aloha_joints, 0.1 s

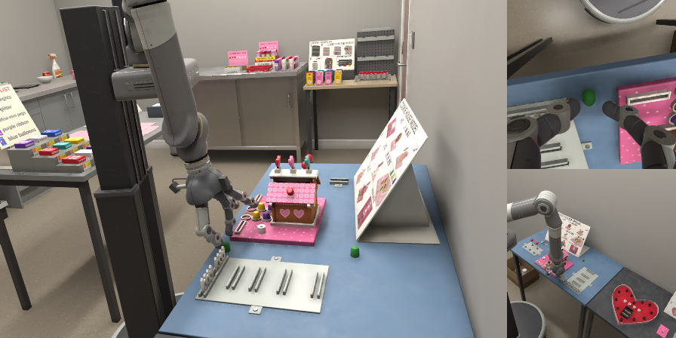R joints 77 57 9 124 -41 -6 -93, 258 -350 47, 20 1 -98, 42 91 9, 28, tips 0 -27 176, 30 124 157, 0 25 178, -30 125 157. Torso joints 988. Base. Camera 411 -1261 546, -6 94 -34, 100 4 -9
[1.338, 1.002, 0.151, 2.161, -0.707, -0.111, -1.631, 0.18, 0.000, -0.027, 0.176, 0.030, 0.124, 0.157, 0.000, 0.025, 0.178, -0.030, 0.125, 0.157, 0.988, 0.000, 0.000, 0.000]

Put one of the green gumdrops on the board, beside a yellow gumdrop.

[1.313, 1.035, 0.130, 2.142, -0.692, -0.138, -1.623, 0.18, 0.000, -0.027, 0.176, 0.030, 0.124, 0.157, 0.000, 0.025, 0.178, -0.030, 0.124, 0.157, 0.988, 0.000, 0.000, 0.000]
